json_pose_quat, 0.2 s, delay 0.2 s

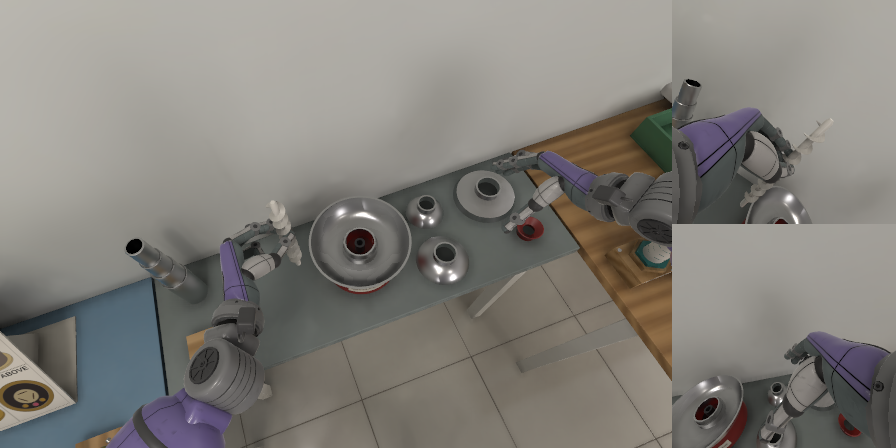R 669 -149 268, 14 63 -76, 98 -22 0, 96, tips 15 -12 123, 21 106 124, 4 106 125, -13 107 122. L 652 221 311, 62 -71 -34, -75 -66 -1, 6, tips 14 -35 124, 24 -55 126, 6 -56 125, -10 -41 59. Base. Camera 377 139 825, 47 -1 -88, -16 -98 -8
{"right": {"position": [0.669, -0.149, 0.268], "rotation": [0.216, -0.734, -0.585, -0.269], "gripper": 0.096, "thumb": [0.015, -0.012, 0.123], "index": [0.021, 0.106, 0.124], "middle": [0.004, 0.106, 0.125], "ring": [-0.013, 0.107, 0.122]}, "left": {"position": [0.652, 0.221, 0.311], "rotation": [0.235, 0.746, -0.341, 0.522], "gripper": 0.006, "thumb": [0.014, -0.035, 0.124], "index": [0.024, -0.055, 0.126], "middle": [0.006, -0.056, 0.125], "ring": [-0.010, -0.041, 0.059]}, "base": [0.000, 0.000, 0.000]}

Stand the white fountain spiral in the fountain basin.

{"right": {"rotation": [0.217, -0.734, -0.585, -0.268]}, "left": {"position": [0.688, 0.132, 0.296], "rotation": [0.273, 0.719, -0.391, 0.505], "gripper": 0.000, "thumb": [0.016, -0.042, 0.123], "index": [0.023, -0.051, 0.125], "middle": [0.006, -0.053, 0.124]}}
